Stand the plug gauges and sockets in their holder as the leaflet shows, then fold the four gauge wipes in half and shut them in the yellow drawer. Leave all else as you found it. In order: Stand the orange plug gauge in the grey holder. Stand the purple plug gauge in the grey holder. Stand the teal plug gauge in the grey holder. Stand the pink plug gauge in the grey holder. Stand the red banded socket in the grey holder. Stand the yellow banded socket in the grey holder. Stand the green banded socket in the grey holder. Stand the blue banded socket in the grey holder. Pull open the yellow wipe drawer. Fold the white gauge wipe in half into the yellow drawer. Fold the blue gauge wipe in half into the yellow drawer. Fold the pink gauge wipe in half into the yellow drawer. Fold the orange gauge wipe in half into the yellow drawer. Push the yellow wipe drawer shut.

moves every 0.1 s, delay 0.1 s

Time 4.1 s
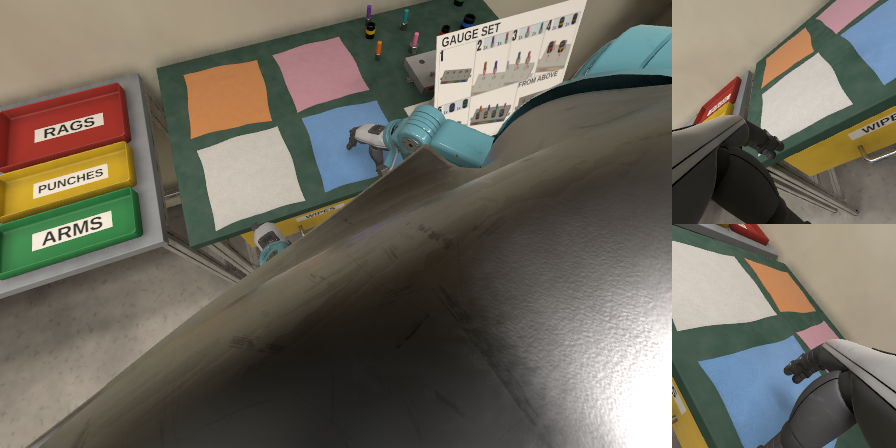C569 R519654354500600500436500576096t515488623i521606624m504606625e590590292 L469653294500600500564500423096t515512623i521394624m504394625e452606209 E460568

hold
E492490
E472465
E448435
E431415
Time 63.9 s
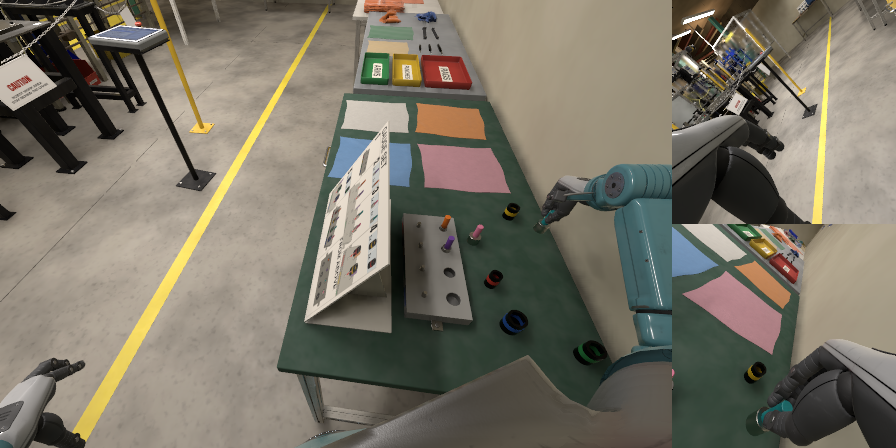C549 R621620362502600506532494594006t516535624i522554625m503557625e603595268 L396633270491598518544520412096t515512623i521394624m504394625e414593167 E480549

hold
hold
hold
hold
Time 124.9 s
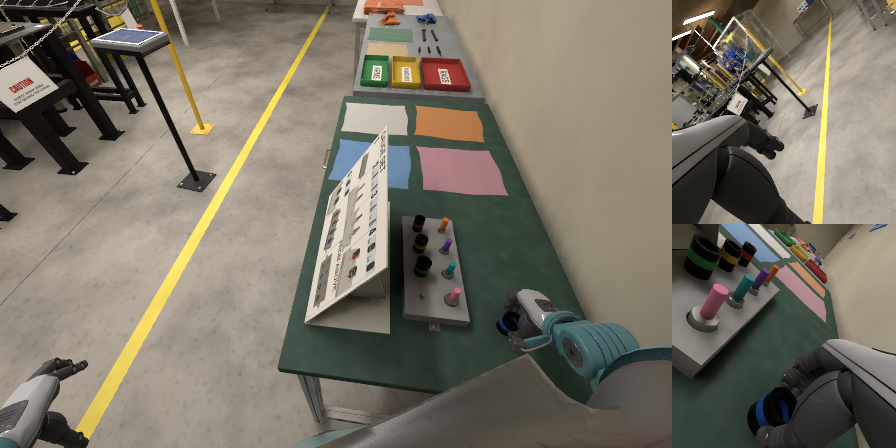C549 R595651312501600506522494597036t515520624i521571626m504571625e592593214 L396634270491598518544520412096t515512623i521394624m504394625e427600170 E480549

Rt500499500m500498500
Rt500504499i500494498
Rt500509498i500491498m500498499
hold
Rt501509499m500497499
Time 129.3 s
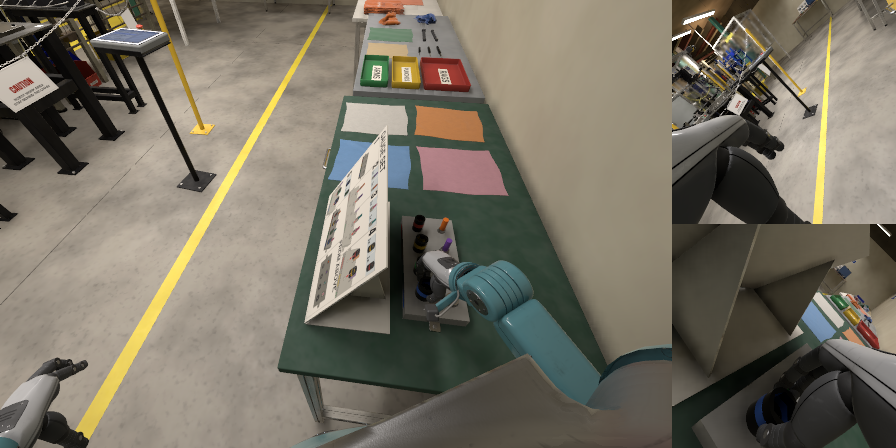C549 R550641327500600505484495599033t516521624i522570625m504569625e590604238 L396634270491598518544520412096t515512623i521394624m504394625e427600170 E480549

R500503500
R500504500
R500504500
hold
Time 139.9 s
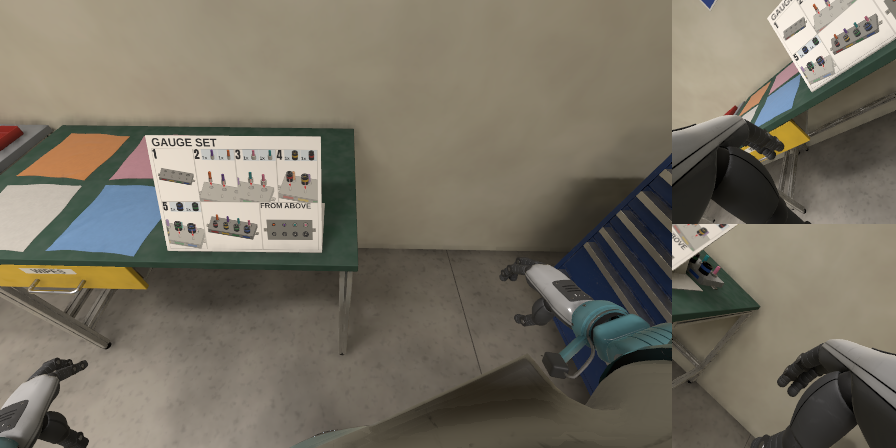C549 R582621311498595530495470595060t515509624i522584626m504584625e602575204 L396634270491598518544520412096t515512623i521394624m504394625e427600170 E480549

B515569463
B515567463
B514565465
B513562467
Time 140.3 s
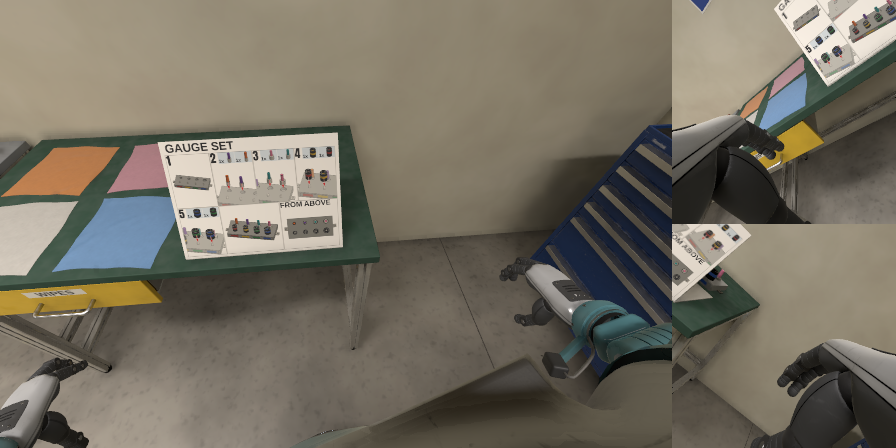C549 R583621311498595530495470595060t515509624i522584626m504584625e602575204 L396634270491598518544520412096t515512623i521394624m504394625e427600170 E480549

B513558469
B512553471
B510548474
B509542477
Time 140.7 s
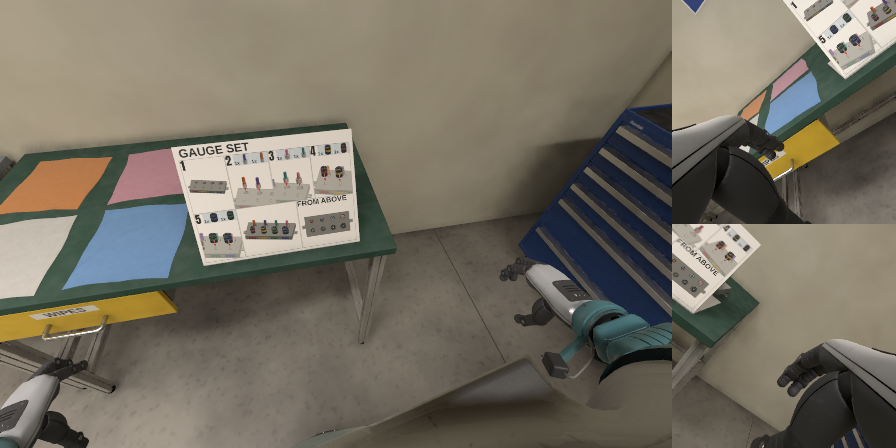C549 R583621311498596530495470595060t515509624i522584626m504584625e602575204 L397634270491598518544520412096t515512623i521394624m504394625e427600170 E480549

B507536480
B506530484
B505523488
B503516492
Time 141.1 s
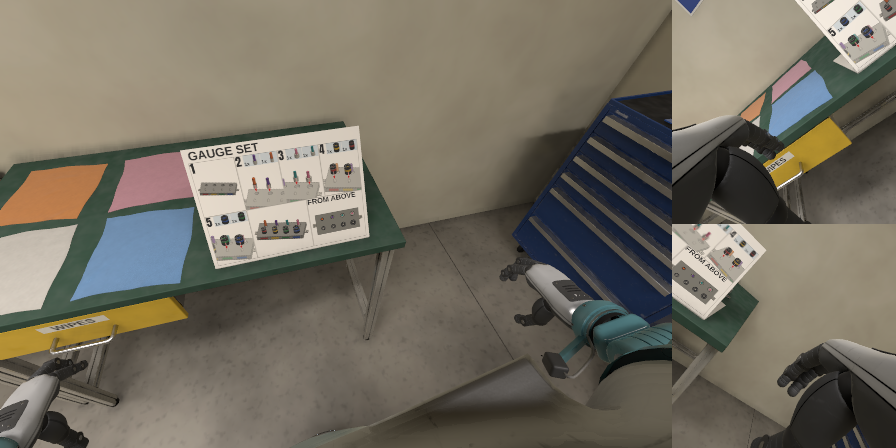C549 R583621311498596530495470595060t515509624i522584626m504584625e602575204 L397634270491598518544520412096t515512623i521394624m504394625e427600170 E480549

B501508496
B500504498
B500507499
B501515498
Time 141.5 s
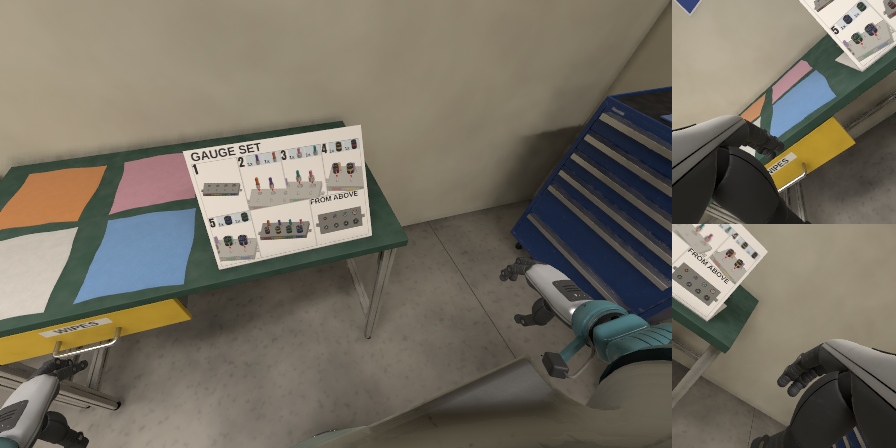C549 R582621311498596529495471595060t515509624i522584626m504584625e601575204 L396634270491598518544520412096t515512623i521394624m504394625e426600170 E480549

B501525497
B502533496
B502540496
B502546495
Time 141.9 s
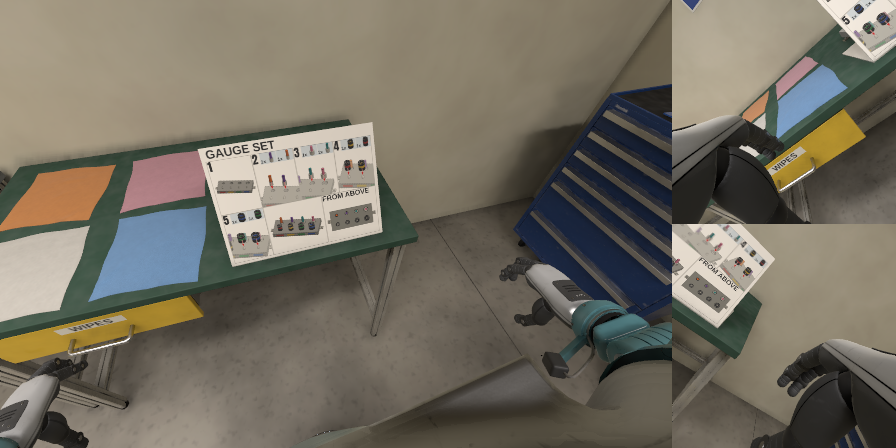C549 R582621311498596529495470595060t515509624i522584626m504584625e602575204 L396634270491598518544520412096t515512623i521394624m504394625e427600170 E480549

B502552494
B503558493
B503562493
B504565492
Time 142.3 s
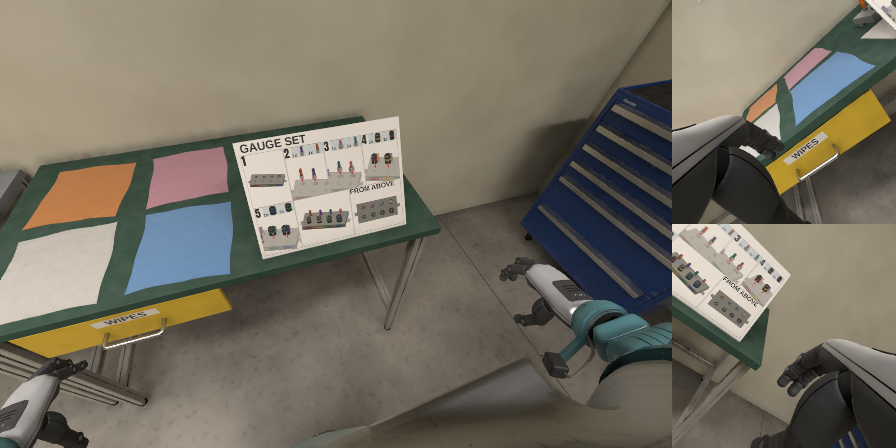C549 R582621311498596529495470595060t515509624i522584626m504584625e602575204 L396634270491598518544520412096t515512623i521394624m504394625e427600170 E480549

B504568492
B503570492
B503570492
B504569492
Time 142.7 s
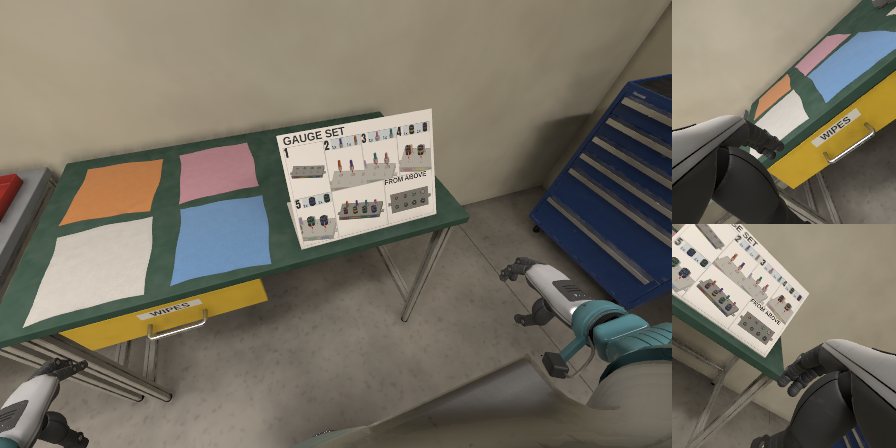C549 R583621311498596530495470595060t515509624i522584626m504584625e602575204 L396634270491598518544520412096t515512623i521394624m504394625e427600170 E480549

B504568492
B503566492
B503563493
B503558493
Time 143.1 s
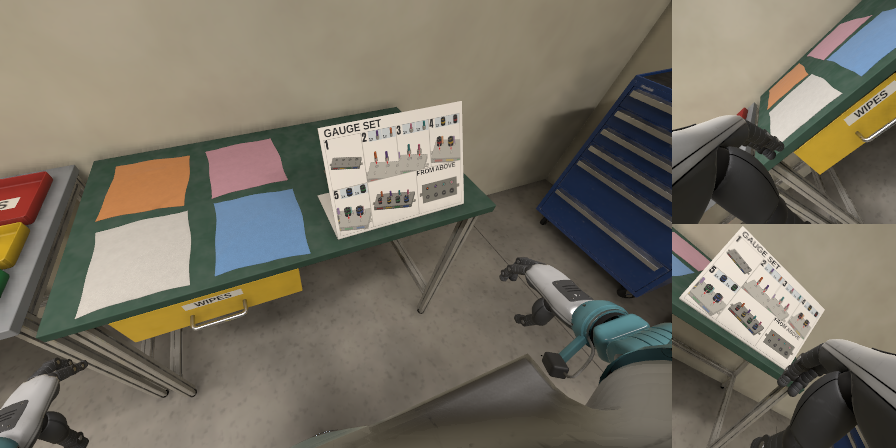C549 R583621311498596530495470595060t515509624i522584626m504584625e602575204 L396634270491598518544520412096t515512623i521394624m504394625e427600170 E480549

B503553494
B502548495
B502541495
B501534496
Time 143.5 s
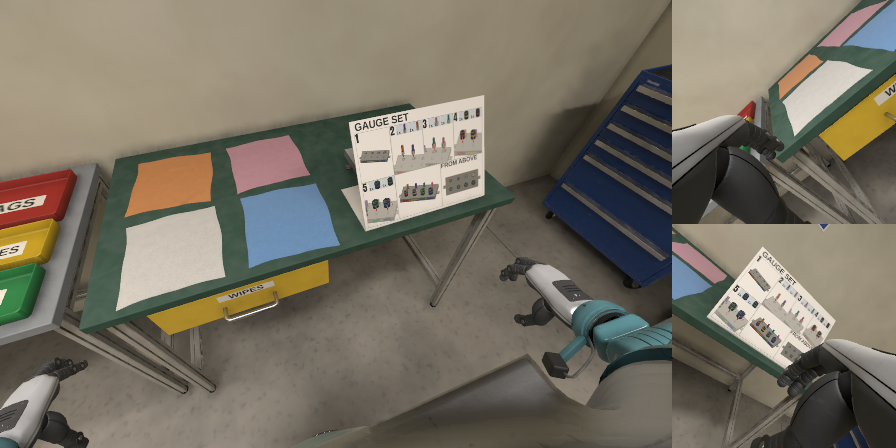C549 R583621311498596530495470595060t515509624i522584626m504584625e603575204 L397634270491598518544520412096t515512623i521394624m504394625e427600170 E480549

B501526497
B501518498
B501510499
hold
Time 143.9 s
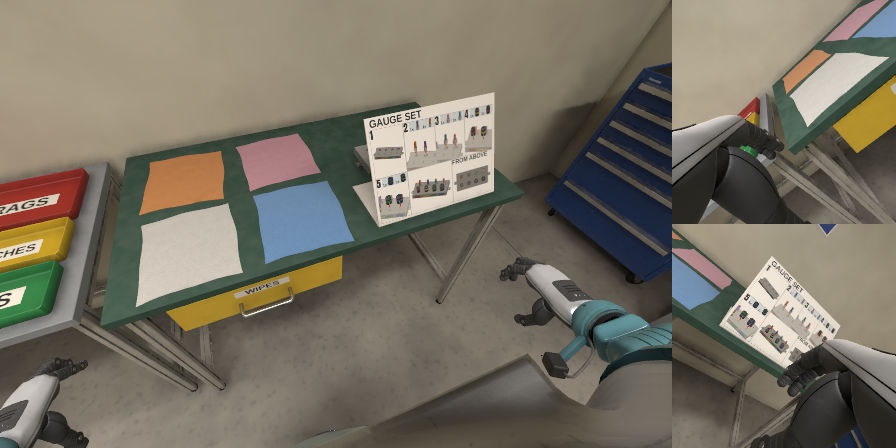C549 R583621311498596530495470595060t515509624i522584626m504584625e602575204 L397634270491598518544520412096t515512623i521394624m504394625e427600170 E480549

hold
hold
hold
hold
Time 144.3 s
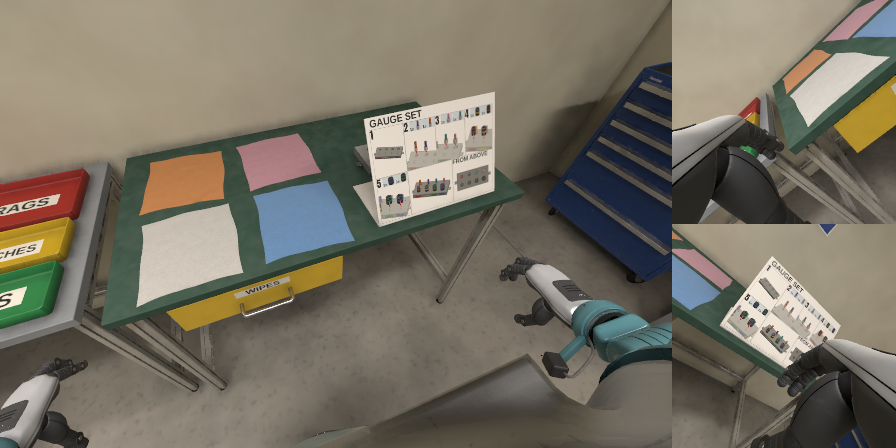C549 R582621311498596529495470595060t515509624i522584626m504584625e602575204 L396634270491598518544520412096t515512623i521394624m504394625e427600170 E480549

hold
hold
E502500
E517500
E543500
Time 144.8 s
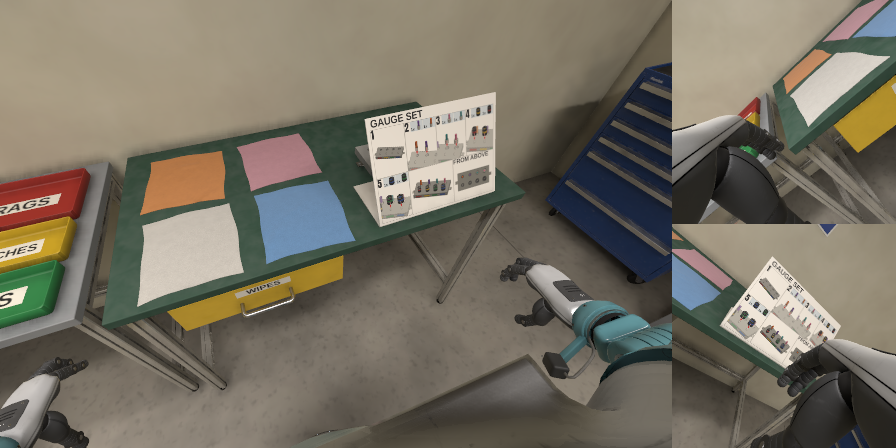C549 R584621310498596529496470595060t515509624i522584626m504584625e602575202 L397634272491598518542520412096t515512623i521394624m504394625e426600171 E481549

E568500
E575500
E560500
hold
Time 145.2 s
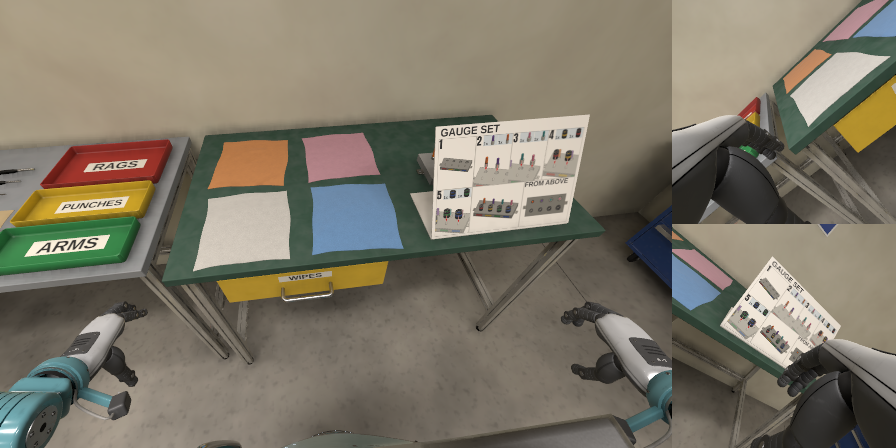C549 R603621283507596529523470593060t515509624i522584626m504584625e590575175 L413634299497598520516520403096t515512623i521394624m504394625e413600194 E497549

hold
hold
hold
hold
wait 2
